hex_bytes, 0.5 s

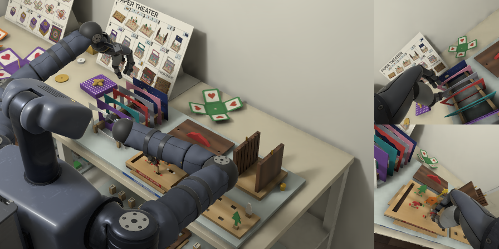R -102 1169 1288, 4 100 5, 75 -6 66, 0, tips 15 38 124, 17 52 126, 6 45 62, -10 42 56, -22 42 51. L -224 1055 1603, 0 100 0, -66 0 -75, 16, tips 15 -31 124, 23 -63 125, 6 -62 125, -10 -40 66, -21 -39 59. Base. Camera 2066, 0 62 78, 100 1 0

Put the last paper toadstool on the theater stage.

7E882787B7AF8117ECFFF800800800800800800800800800800800800800800800800800800800800800D59800800800800800800800800800800800800800800800800800800
